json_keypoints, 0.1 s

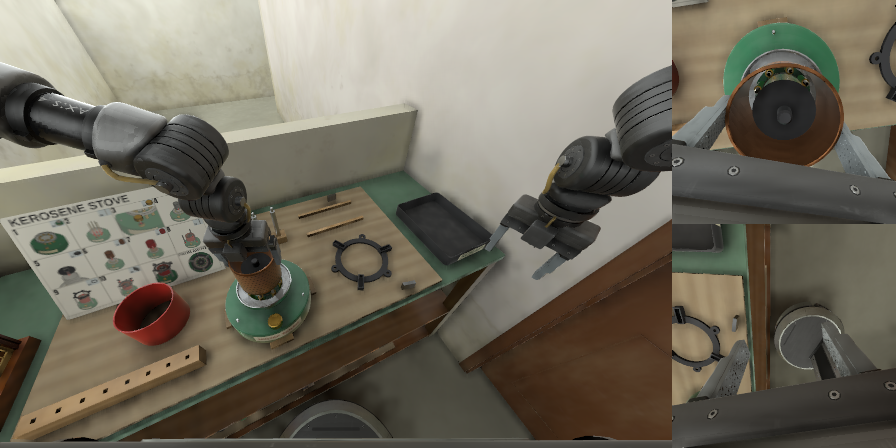R 400 -360 284, 0 0 -100, -77 -64 0, 79. L 438 190 226, 14 1 -99, 5 -100 0, 102. Base. Head 0 45. Camera 131 0 652, 70 0 -71, 0 -100 0
{"right": {"points": [399.2, -359.7, 403.7, 437.7, -328.4, 283.9, 361.7, -391.3, 283.6]}, "left": {"points": [420.9, 189.3, 344.9, 440.7, 129.0, 226.1, 434.6, 251.3, 226.0]}, "base": [0.0, 0.0, 0.000], "head": [-0.002, 0.789]}

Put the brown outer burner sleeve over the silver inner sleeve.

{"right": {"points": [399.1, -359.8, 403.7, 437.7, -328.6, 283.8, 361.6, -391.4, 283.5]}, "left": {"points": [420.1, 188.3, 340.8, 439.7, 131.9, 222.0, 434.0, 246.2, 221.9]}}
